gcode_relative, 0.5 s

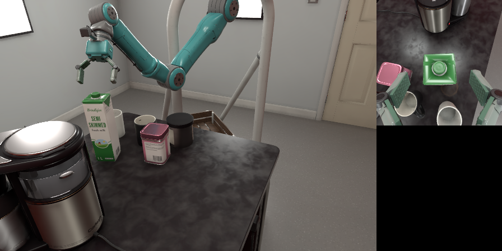R 759 -624 263, 62 -25 -75, -37 -93 0, 96. Camera 1601 -570 535, -84 24 -48, 29 96 -4

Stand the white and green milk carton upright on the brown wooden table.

G91 G1 X13.9 Y-4.7 Z-63.1 A0.0 B0.0 C-0.3 S95.6
